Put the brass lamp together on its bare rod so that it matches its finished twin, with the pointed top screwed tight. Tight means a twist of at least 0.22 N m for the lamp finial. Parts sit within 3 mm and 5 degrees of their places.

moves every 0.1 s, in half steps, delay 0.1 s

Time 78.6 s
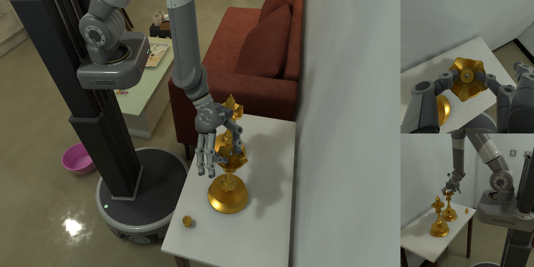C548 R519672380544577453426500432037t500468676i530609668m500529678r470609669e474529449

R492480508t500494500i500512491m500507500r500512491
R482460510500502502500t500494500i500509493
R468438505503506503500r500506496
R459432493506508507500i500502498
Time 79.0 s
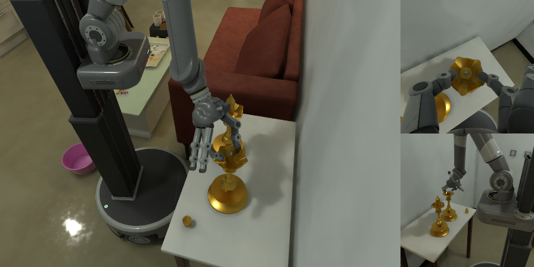C548 R516666381542577452425500433049t500463676i530623658m500535678r470623658e469525451

R453458465509510512500
R452490441511512514500
R454508433511512514500i500501499r500502498
R454516441510510510500
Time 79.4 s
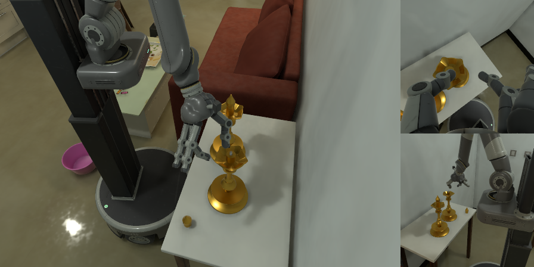C548 R505659373532583455420498440051t500461676i530624657m500536678r470623659e456517449

R454520449510508508500
R457524456510506508500
R461528462510504508500
R461532466510504508500
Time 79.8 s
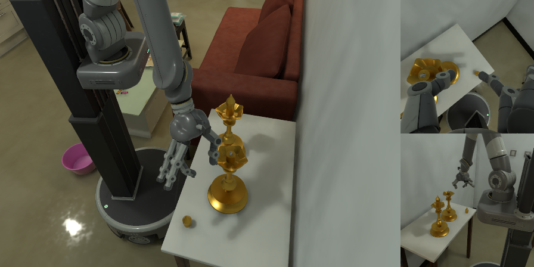C548 R495664362524589460417497444051t500461676i530624657m500536678r470623659e452519436

R464538469512502508500
R465550471517500511500
R465560471521500512500
R470572474523498513500
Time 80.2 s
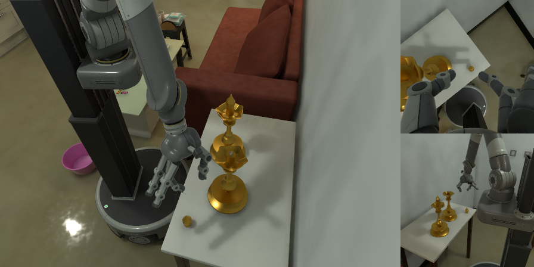C548 R487675355516594470417497445051t500461676i530624657m500536678r470623659e448524421

R475586479526496515500
R482596484528494516500
R487600489528494514500
R492590494521496512500
